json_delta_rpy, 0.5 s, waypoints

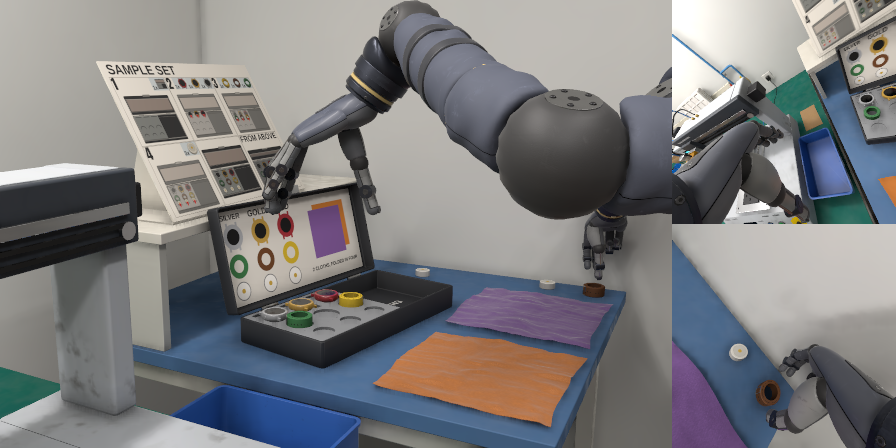R 18 -609 58, -3 1 -100, -22 -98 0, 58, tips 15 11 125, 24 83 125, 7 84 125, -10 40 66, -22 39 60. L 572 -87 285, 0 0 -100, -97 26 0, 96, tips 15 12 123, 21 -106 124, 4 -106 125, -13 -107 122, -28 -104 102. Base. Camera 584 754 432, -3 -98 -20, -100 3 0

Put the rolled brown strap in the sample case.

{"right": {"position": {"x": 1.4, "y": -0.7, "z": -20.5}, "grip": 0.58, "thumb": {"thumb_x": 0.4, "thumb_y": 2.3, "thumb_z": 0.0}, "index": {"index_x": 0.0, "index_y": -0.4, "index_z": 0.0}, "middle": {"middle_x": 0.0, "middle_y": -1.0, "middle_z": 0.0}, "ring": {"ring_x": 0.0, "ring_y": 0.1, "ring_z": 0.1}, "little": {"little_x": 0.2, "little_y": 0.0, "little_z": 0.1}}, "left": {"position": {"x": -0.1, "y": -0.4, "z": 0.0}}}
